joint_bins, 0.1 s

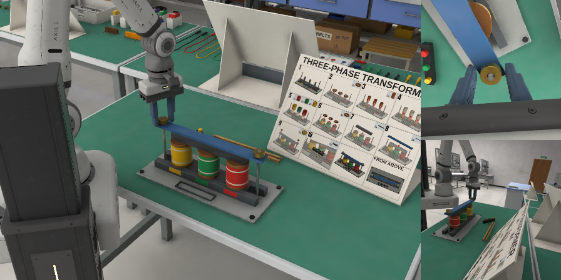R joints 59 6 141 0 33 99, 223 -269 954, 0 0 -100, -38 92 0, 38. Torso joints 505. Base. Camera -971 -178 1620, 84 -16 -52, -18 -98 0

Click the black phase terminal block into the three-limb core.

128 124 125 128 135 125 87 128 128 128 128
